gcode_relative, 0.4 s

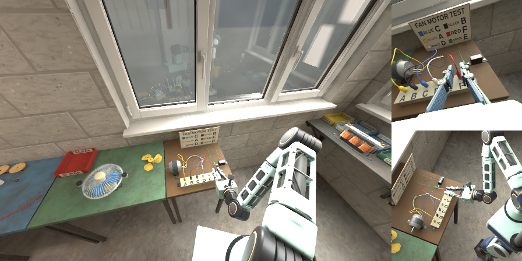R 438 106 842, 84 35 -42, 39 -92 1, 19. Base. Camera 1 151 1582, 72 14 -68, 19 -98 0

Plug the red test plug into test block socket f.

G91 G1 X1.0 Y-0.3 Z1.3 A0.0 B0.0 C0.0 S7.0
